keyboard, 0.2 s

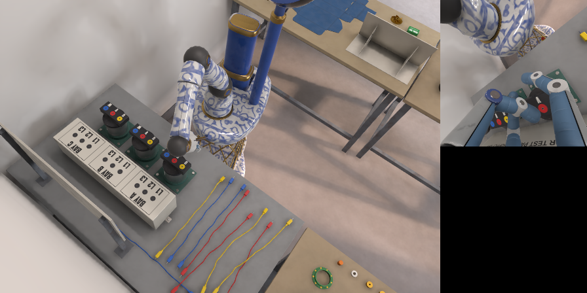R -17 1229 706, 17 80 58, -24 60 -76, 33, tips 0 28 103, 20 11 147, -20 11 147. Base. Camera 1488, 7 87 48, 100 -8 0

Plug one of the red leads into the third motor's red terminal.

> d32 f23 s28 e3 x1
